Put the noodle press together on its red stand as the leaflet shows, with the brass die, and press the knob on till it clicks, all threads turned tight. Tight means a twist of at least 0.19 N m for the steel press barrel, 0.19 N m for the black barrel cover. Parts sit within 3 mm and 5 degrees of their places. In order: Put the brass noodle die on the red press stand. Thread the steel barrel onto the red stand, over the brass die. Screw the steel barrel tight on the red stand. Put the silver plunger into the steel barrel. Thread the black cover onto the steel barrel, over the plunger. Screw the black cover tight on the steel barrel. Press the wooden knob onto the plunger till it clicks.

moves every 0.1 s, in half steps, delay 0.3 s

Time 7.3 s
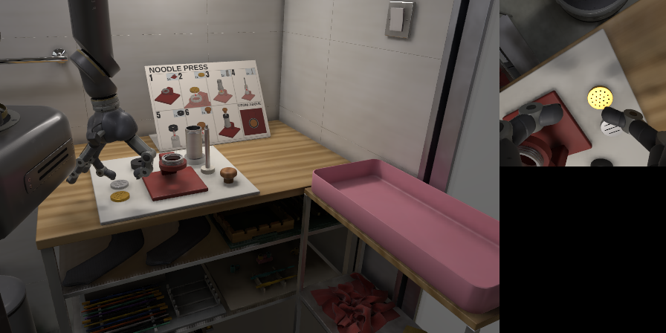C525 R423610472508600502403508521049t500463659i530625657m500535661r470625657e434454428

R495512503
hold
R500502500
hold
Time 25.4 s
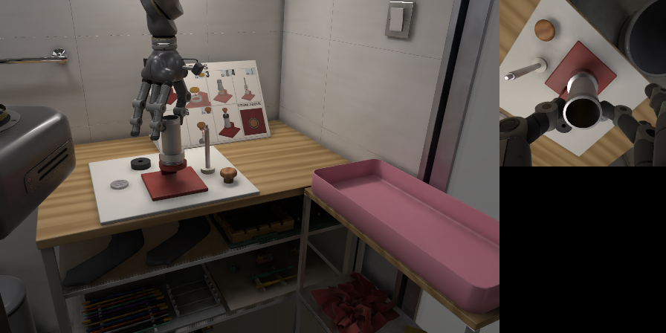C525 R451578493500600500452500412043t500466676i530594677m500532678r470595676e465453413

R502500499500602500500
R501500497500602500500
R501500497500602500500
R499500498500604500500
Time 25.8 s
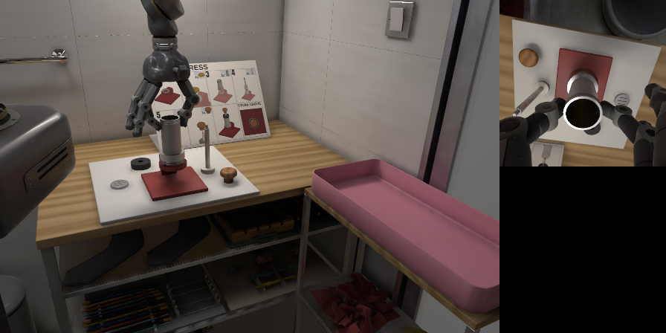C525 R451579493500600500406500466043t500466676i530594677m500532678r470595676e460450414

R499500498500604500500
R499500498500604500500
R499500498500606500500
R499500498500608500500
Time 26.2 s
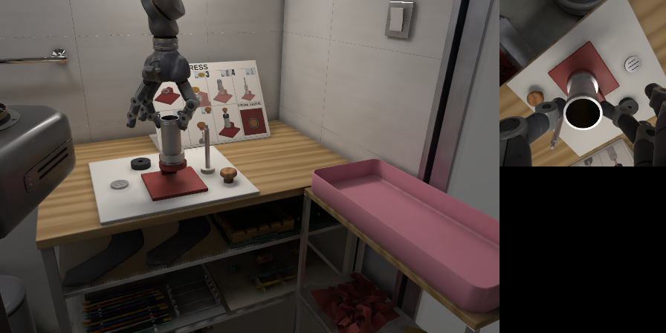C525 R451579493499600500411499545043t500466676i530594677m500532678r470595676e453447416

R499500498500608500500
R499500498500606500500
R499500498500606500500
R499500498500608500500
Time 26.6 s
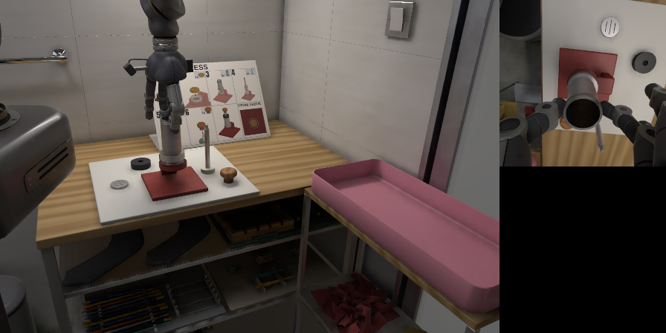C525 R451579493499600501463499593043t500466676i530594677m500532678r470595676e447446417

R499500498500608500500e467498507
R499500498500610500500
R500500500500612500500
R500500500499612498500
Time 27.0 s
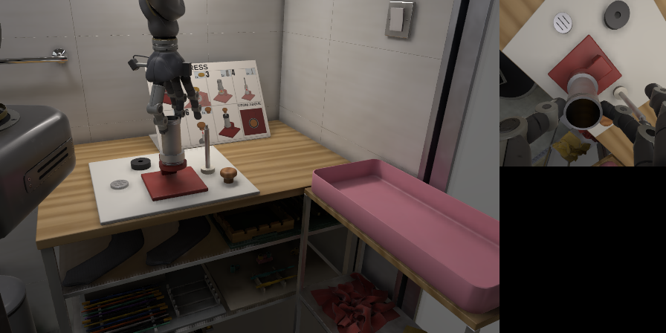C525 R451579493500600501554499584043t500466676i530594677m500532678r470595676e437444419

R500500500499612498500
R500500500500612500500
R500500500502612499500
R500500500502612499500e462508510
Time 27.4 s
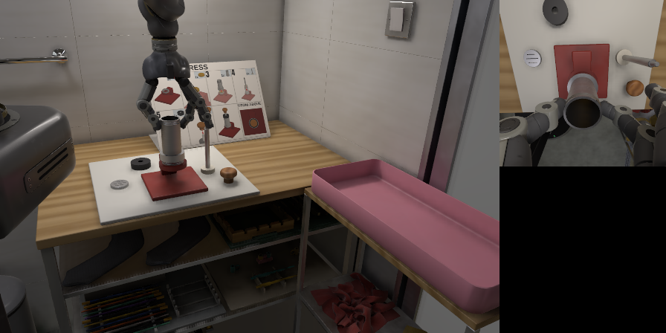C525 R451579493501600500597499524043t500466676i530594677m500532678r470595676e430445421

R500500500500612500500
R500500500500614500500
R500500500500614500500
R500500500500612500500
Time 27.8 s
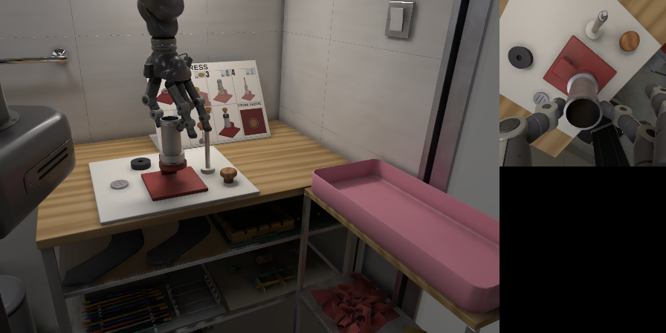C525 R451579493501600500580500440043t500466676i530594677m500532678r470595676e421446423

R502500499499610498500
R502498499499596498500e465518508
R500498500500578500500
R502498499500546500500
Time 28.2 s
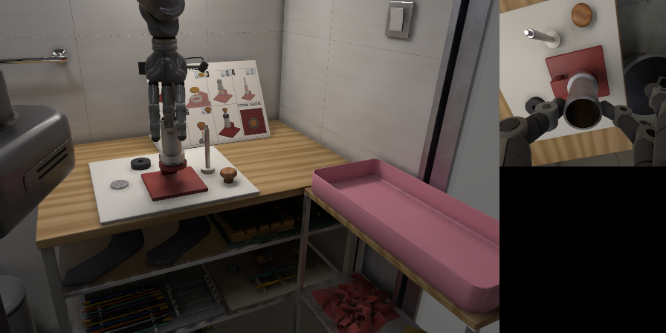C525 R451579493500600500504500400043t500466676i530594677m500532678r470595677e411450426

hold
hold
R502500499t500516496m500475492
Rt500505499m500491498
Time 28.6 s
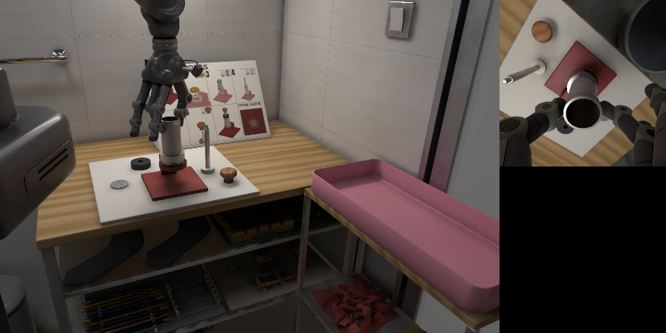C525 R451579493500600499448499415043t500466676i530594677m500532678r470595677e404453427

Rt500499500m500501500
Rt500498500m500502500
Rt500497500m500503500
Rt500496500m500503500
Rt500494500i500515492m500505500r500515492
Rt500496500i500520488r500519489
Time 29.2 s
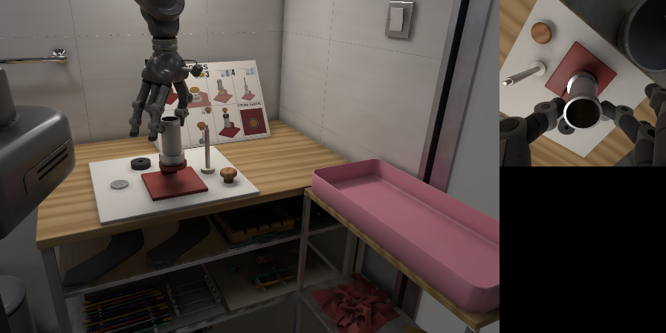C525 R451579493500600499448499415048t500463676i530594677m500535678r470595676e404453428

Ri500521487m500502500r500519489
Ri500516489r500516489
R498500501500494500500i500511492r500511491
R499500498502466499500i500506495r500507494
